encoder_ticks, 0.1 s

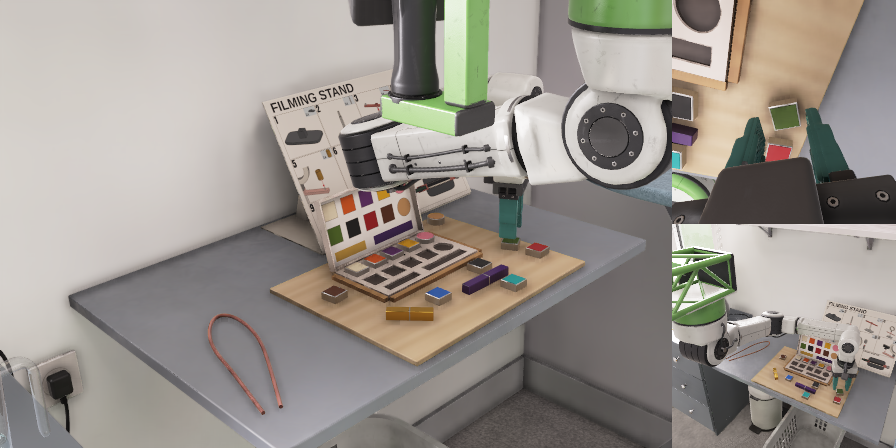R joints -8 74 87 88 -73 -92 -108, 722 -315 50, 0 0 -100, 48 -88 0, 41. Torso joints 374. Base. Camera -83 725 609, 71 -58 -39, -65 -76 -5
1955,2886,3040,3052,1213,998,819,41,374,0,0,2048

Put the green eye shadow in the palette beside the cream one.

1958,2882,3041,3048,1216,1000,818,41,374,0,0,2048
